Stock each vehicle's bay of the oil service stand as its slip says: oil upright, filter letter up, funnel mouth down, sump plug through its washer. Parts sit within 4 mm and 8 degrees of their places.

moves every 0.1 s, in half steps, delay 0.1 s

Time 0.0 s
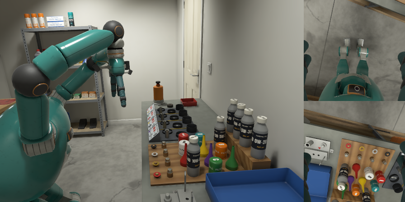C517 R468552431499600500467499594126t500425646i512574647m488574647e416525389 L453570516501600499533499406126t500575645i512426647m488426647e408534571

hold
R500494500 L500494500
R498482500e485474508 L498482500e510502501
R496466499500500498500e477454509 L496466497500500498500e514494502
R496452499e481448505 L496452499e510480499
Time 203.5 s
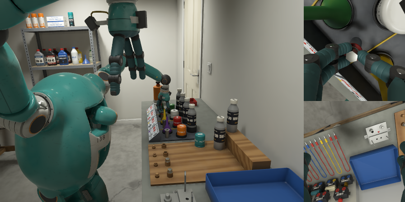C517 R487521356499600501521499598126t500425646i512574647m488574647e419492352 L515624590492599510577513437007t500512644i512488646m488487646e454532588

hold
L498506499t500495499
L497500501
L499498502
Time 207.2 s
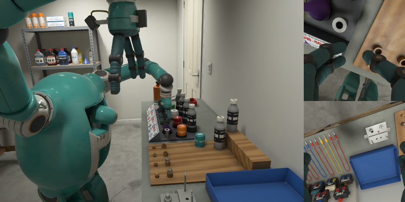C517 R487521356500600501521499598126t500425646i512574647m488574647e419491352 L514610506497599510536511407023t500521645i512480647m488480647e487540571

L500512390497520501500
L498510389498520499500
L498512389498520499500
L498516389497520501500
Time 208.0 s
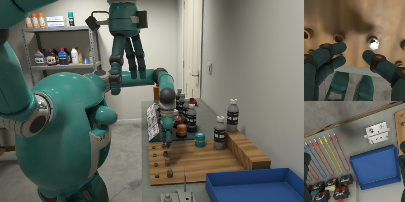C517 R487521356499600501521499598126t500425646i512574647m488574647e419491352 L514618460499600509509510401023t500521645i512480647m488480647e510551531

L500546464
L499530487
hold
hold
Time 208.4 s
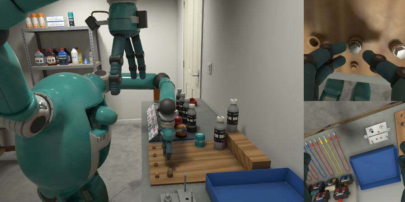C517 R487521356500600501521499598126t500425646i512574647m488574647e419492352 L514625453499600509507509401023t500521645i512480647m488480647e512557521

hold
L500514500
L500526500
L498530499
L500524500
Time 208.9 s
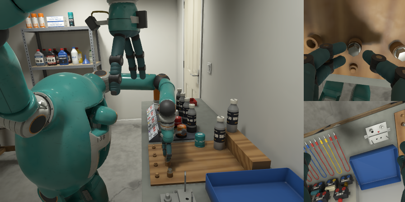C517 R487521356499600501521499598126t500425646i512574647m488574647e419492352 L514628453500600509507509401023t500521645i512480647m488480647e512558521

L500514500
hold
hold
Lt500496500i500505500m500505500
Lt500495500m500506500
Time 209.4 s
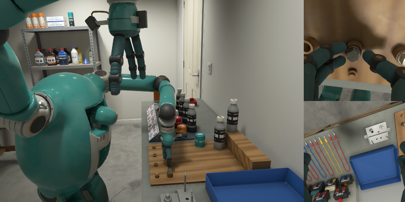C517 R487521356499600501521499598126t500425646i512574647m488574647e419492352 L514631453500600509507509401023t500521645i512480647m488480647e512560521

Lt500495500i500505500m500506500
Lt500495500i500506500m500506500
Lt500495500i500505500m500506500
Lt500498500i500506500m500506500
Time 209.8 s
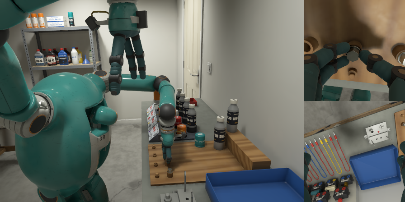C517 R487521356499600501521499598126t500425646i512574647m488574647e419492352 L514631453500600509507509401012t500515645i512486647m488486647e512560521

Lt500501499i500506499m500501499
L500500500t500501499i500507499
Lt500497499i500502499m500503499
Lt500493498i500503499m500505499
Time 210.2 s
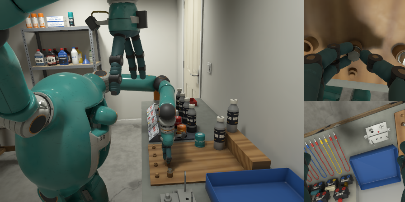C517 R487521356499600501521499598126t500425646i512574647m488574647e419492352 L514631453500600509507509401010t500516646i512491647m488488647e512560521

Lt500490497i500505498m500508498
Lt500489496i500507497m500508497
L500496500t500493498i500505498m500506498
L500474500
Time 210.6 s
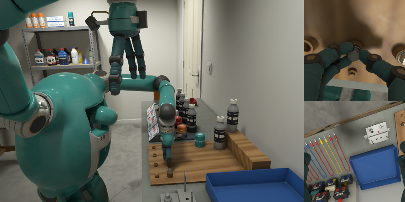C517 R487521356499600501521499598126t500425646i512574647m488574647e419492352 L514631453500600509507509401007t500514645i512490647m488489647e512560521

L500450507
L502448542500496500500i500506497
L500462581502490501500
L498472603500484500500
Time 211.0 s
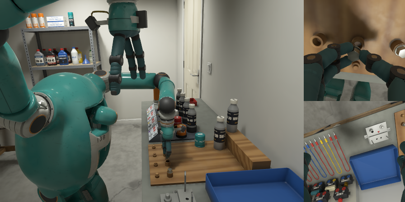C517 R487521356500600501521499598126t500425646i512574647m488574647e419492352 L514623458500600509509509401007t500514646i512490647m488489647e511554530

L494480608500480500500
L493484607502478501500
L491484606502476501500
L491486606500478500500e443468596
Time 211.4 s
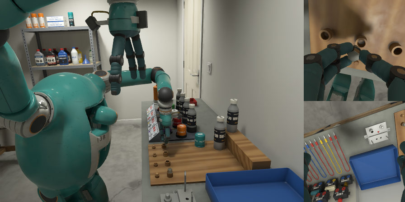C517 R487521356499600501521499598126t500425646i512574647m488574647e419492352 L513619478499600509522509403007t500514646i512490647m488489647e505551547

L492488609500478500500
L492486609502478501500
L490488608501478503500
L493486607502478501500
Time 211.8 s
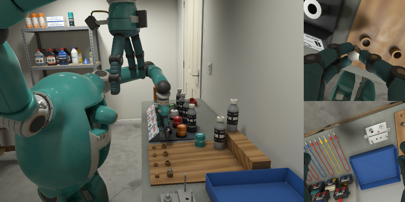C517 R487521356500600501521499598126t500425646i512574647m488574647e419491352 L510616501497600508537508408007t500514646i512490647m488489647e491544567

L493486607502478501500
L494486608502476501500
L497486608500476500500
L503488606501478498500
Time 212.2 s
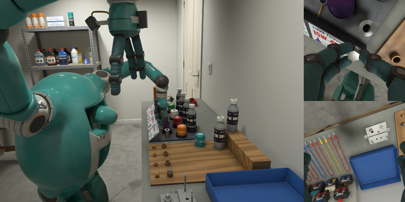C517 R487521356499600501521499598126t500425646i512574647m488574647e419491352 L509613524495600507553509415007t500514646i512490647m488489647e473537581

L507490607503478499500
L519498603502480501500
L531508592500482500500
L534524565500488500500
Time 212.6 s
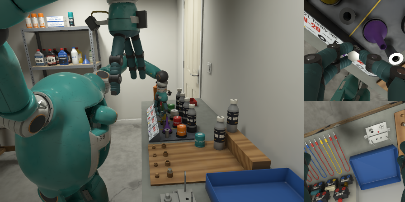C517 R487521356500600501521499598126t500425646i512574647m488574647e419491352 L511611547494600507566509425007t500514646i512490647m488489647e458531587

L528532535
L516524513
hold
hold
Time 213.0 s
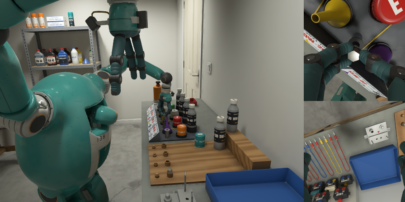C517 R487521356499600501521499598126t500425646i512574647m488574647e419491352 L516616556494600506570509429007t500514646i512490647m488489647e459532587

hold
L499508497503500499500
L498514496
L497518498
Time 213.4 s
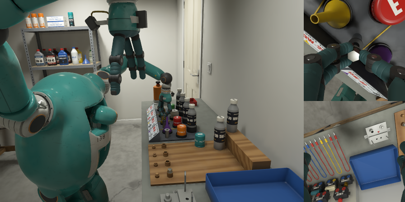C517 R487521356500600501521499598126t500425646i512574647m488574647e419491352 L516617556494600507570509429007t500514646i512490647m488489647e459533587

L497518501
L500520500
L500520500
L500518500
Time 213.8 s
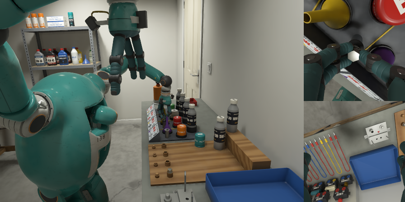C517 R487521356499600501521499598126t500425646i512574647m488574647e419491352 L516621556494600508570509429007t500514646i512490647m488489647e460534587

L500516500
L500512500
L500514500t500492497
L500516500i500508497m500507497
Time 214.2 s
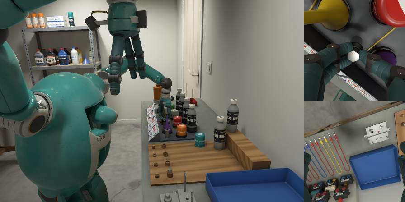C517 R487521356500600501521499598126t500425646i512574647m488574647e419491352 L516623556494600508570509429007t500514646i512490647m488489647e461535587

L500516500t500491497m500508497
hold
Lm500509497
L499508502t500492497
L499502502
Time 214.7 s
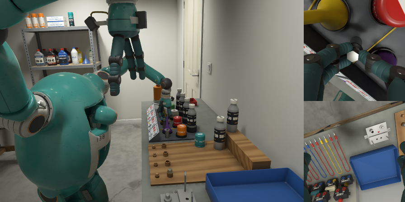C517 R487521356499600501521499598126t500425646i512574647m488574647e419491352 L516624556494600508570509429007t500513645i512489647m488488647e462535586

L499500502
hold
hold
Lt500494498i500506498m500507498
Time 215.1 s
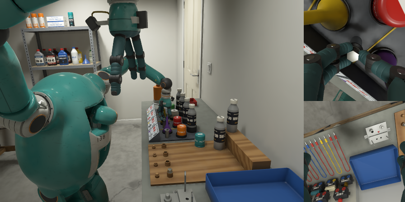C517 R487521356499600501521499598126t500425646i512574647m488574647e419491352 L516624556494600507570509429007t500513645i512489647m488489647e461535586

L500500500t500496498i500505498m500505498
Lt500498499i500502499m500502499
Lt500501500i500499500m500499500
Lt500502500i500498500m500498500
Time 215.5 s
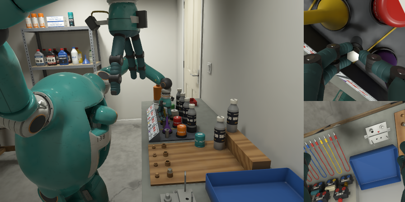C517 R487521356500600501521499598126t500425646i512574647m488574647e419491352 L516624556494600507570509429008t500514645i512489647m488489647e461535587

Lt500503500i500496500m500496500
Lt500504500i500495500m500495500
Lt500507500i500490499m500491499
Lt500504500i500493499m500494499
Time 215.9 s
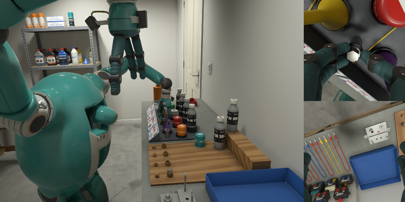C517 R487521356499600501521499598126t500425646i512574647m488574647e419491352 L516624556494600507570509429016t500518645i512485647m488484647e461535587

Li500496499m500497499
hold
L500496500i500501500
L500474500
L500448496
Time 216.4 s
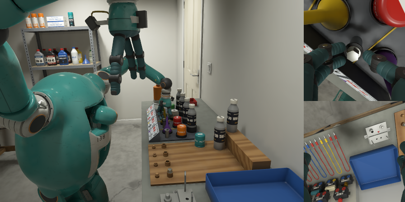C517 R487521356499600501521499598126t500425646i512574647m488574647e419491352 L516624556494600507570509429024t500521645i512479646m488480646e461535587

L500426478
L501416458
L501430432
L501458410e544506481
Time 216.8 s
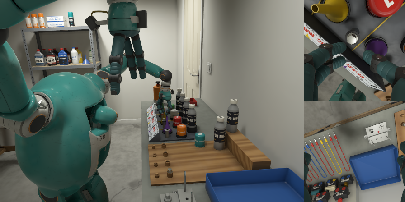C517 R487521356500600501521499598126t500425646i512574647m488574647e419491352 L516609552495600507570509429024t500521645i512480646m488480646e459532586

L501484396e561512475
L501502391500498500500e570518469
L500514393
L499522395
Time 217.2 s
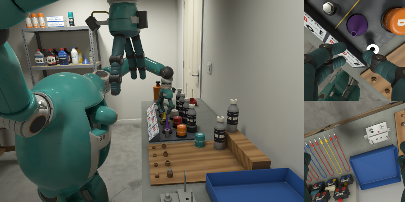C517 R487521356499600501521499598126t500425646i512574647m488574647e419491352 L516604531494600508570509429024t500521645i512480646m488480646e471534581

L499524395497498501500
L500524393
L500524393
L499524395e569526426
